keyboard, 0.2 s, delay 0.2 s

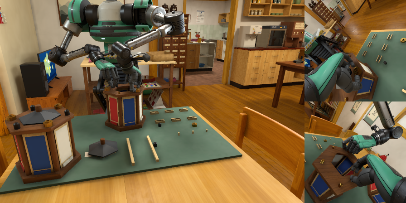R -193 255 951, 18 97 -19, 66 -26 -70, 14, tips 15 33 125, 24 62 125, 6 62 125, -10 40 66, -21 39 60. L -79 271 902, 0 100 0, -31 0 -95, 18, tips 18 -24 107, 17 -69 108, 6 -44 63, -10 -42 57, -22 -41 51. Base. Camera 468, 0 34 94, 100 0 0

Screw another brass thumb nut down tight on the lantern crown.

R> z13 L> r1 s1 q15 z2 middle 0 0 4 ring 0 0 1
